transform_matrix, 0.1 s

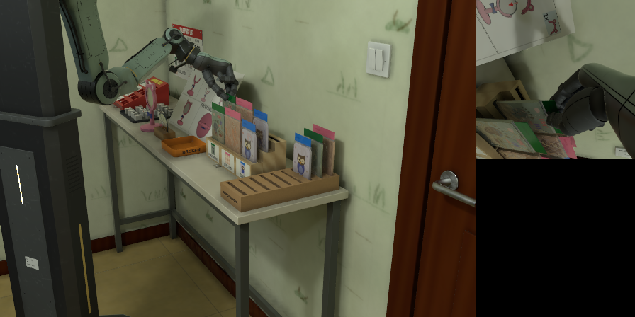R 516 -243 1062, -28 -56 -78, 85 -53 7, 0, tips 20 50 148, 30 64 150, 9 64 149, -14 46 73. Base. Camera -1076 -1073 1472, 84 42 -34, 44 -90 -1
matrix: 0.452 0.846 -0.282 0.516 0.639 -0.528 -0.559 -0.243 -0.622 0.073 -0.780 1.062; gripper: 0.000; thumb: 0.020 0.050 0.148; index: 0.030 0.064 0.150; middle: 0.009 0.064 0.149; ring: -0.014 0.046 0.073
base: 0.000 0.000 0.000

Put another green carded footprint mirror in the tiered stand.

matrix: 0.452 0.847 -0.280 0.516 0.640 -0.527 -0.559 -0.243 -0.621 0.074 -0.780 1.060; thumb: 0.023 0.078 0.135; index: 0.028 0.050 0.143; middle: 0.007 0.051 0.142; ring: -0.014 0.045 0.073
